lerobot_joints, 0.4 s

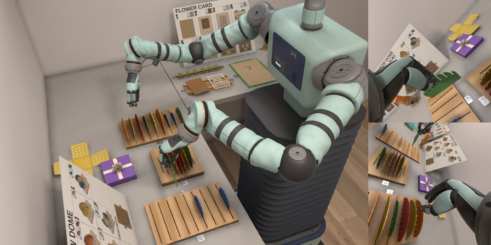R joints 49 32 -8 77 95 -106 -3, 583 -217 173, 0 -1 -100, 54 84 -1, 16, tips 12 25 105, 17 54 105, 4 54 105. L joints 70 50 -63 104 69 -92 99, 554 131 178, 5 0 -100, -100 -1 -5, 0, tips 12 -33 104, 17 -43 106, 3 -45 105. Torso joints 282. Base. Camera 721 828 972, -22 -72 -66, -94 33 -4
{"right_j1.pos": 49.2, "right_j2.pos": 32.0, "right_j3.pos": -8.0, "right_j4.pos": 77.2, "right_j5.pos": 94.9, "right_j6.pos": -106.4, "right_j7.pos": -3.1, "right_grip.pos": 20, "right_thumb_x.pos": 12.5, "right_thumb_y.pos": 25.1, "right_thumb_z.pos": 104.8, "right_index_x.pos": 17.3, "right_index_y.pos": 53.9, "right_index_z.pos": 105.1, "right_middle_x.pos": 3.7, "right_middle_y.pos": 53.7, "right_middle_z.pos": 104.8, "left_j1.pos": 69.7, "left_j2.pos": 49.6, "left_j3.pos": -63.2, "left_j4.pos": 104.4, "left_j5.pos": 68.8, "left_j6.pos": -91.7, "left_j7.pos": 98.9, "left_grip.pos": 0, "left_thumb_x.pos": 12.3, "left_thumb_y.pos": -32.9, "left_thumb_z.pos": 104.2, "left_index_x.pos": 17.3, "left_index_y.pos": -42.7, "left_index_z.pos": 105.7, "left_middle_x.pos": 3.1, "left_middle_y.pos": -44.5, "left_middle_z.pos": 105.2, "t1.pos": 281.8, "forward.pos": 0.0, "left.pos": 0.0, "turn_left.pos": 0.0}

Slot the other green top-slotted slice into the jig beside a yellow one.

{"right_j1.pos": 49.1, "right_j2.pos": 32.0, "right_j3.pos": -8.0, "right_j4.pos": 77.4, "right_j5.pos": 95.0, "right_j6.pos": -106.5, "right_j7.pos": -3.0, "right_grip.pos": 21, "right_thumb_x.pos": 12.4, "right_thumb_y.pos": 24.8, "right_thumb_z.pos": 104.8, "right_index_x.pos": 17.3, "right_index_y.pos": 53.8, "right_index_z.pos": 105.1, "right_middle_x.pos": 3.7, "right_middle_y.pos": 53.1, "right_middle_z.pos": 104.8, "left_j1.pos": 75.8, "left_j2.pos": 30.6, "left_j3.pos": -66.4, "left_j4.pos": 91.9, "left_j5.pos": 69.1, "left_j6.pos": -98.7, "left_j7.pos": 106.3, "left_grip.pos": 0, "left_thumb_x.pos": 13.4, "left_thumb_y.pos": -40.9, "left_thumb_z.pos": 101.7, "left_index_x.pos": 16.8, "left_index_y.pos": -37.4, "left_index_z.pos": 103.7, "left_middle_x.pos": 3.3, "left_middle_y.pos": -42.8, "left_middle_z.pos": 103.9, "t1.pos": 281.8, "forward.pos": 0.2, "left.pos": -0.1, "turn_left.pos": 0.0}
